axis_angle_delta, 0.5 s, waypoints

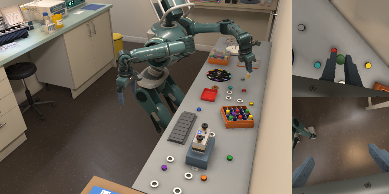R 57 -589 193, 0 0 -100, 0 -100 0, 110. L 548 -25 161, 25 20 -95, 60 -80 -1, 17. Base. Camera 669 -1526 915, -40 73 -55, 89 45 -5

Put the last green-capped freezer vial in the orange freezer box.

right position: 0.0 -0.1 -0.1; rotation: 1.00 -0.02 0.00 0.1
left position: 0.0 -0.1 0.0; rotation: 1.00 0.01 -0.04 0.1; gripper: 1.2
base: 0.0 -4.4 -2.3
